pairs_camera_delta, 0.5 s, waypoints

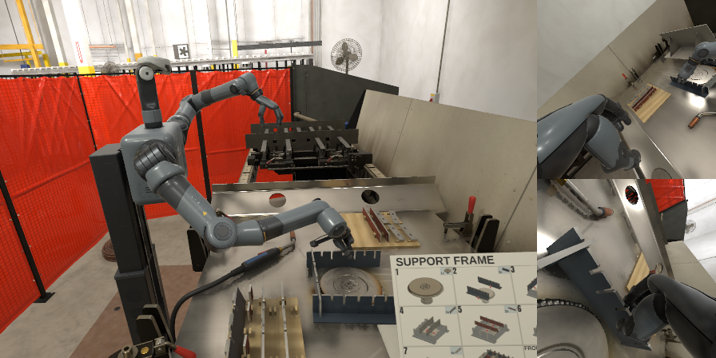R 295 273 1099, 51 82 25, 6 -33 94, 13, tips 16 32 123, 25 62 125, 6 62 125, -13 41 59. L 9 -252 1384, 5 94 33, -97 -2 23, 45, tips 17 -16 123, 26 -78 125, 6 -77 125, -15 -78 121. Base. Camera 714, -5 -94 -34

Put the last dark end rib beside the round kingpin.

R: position x=-1 y=-21 z=-8 rotation rx=+0.4 ry=-0.6 rz=-0.1 grip=+2 thumb thumb_x=+0 thumb_y=-1 thumb_z=+0 index index_x=+0 index_y=+1 index_z=+0 middle middle_x=+0 middle_y=+1 middle_z=+0 ring ring_x=+0 ring_y=-1 ring_z=+6 | L: position x=+0 y=+0 z=+0 thumb thumb_x=+0 thumb_y=+1 thumb_z=+0 index index_x=+0 index_y=-1 index_z=+0 middle middle_x=+0 middle_y=+0 middle_z=+0 ring ring_x=+0 ring_y=+0 ring_z=+0 | base forward=+0 left=+0 turn_left=+0.1
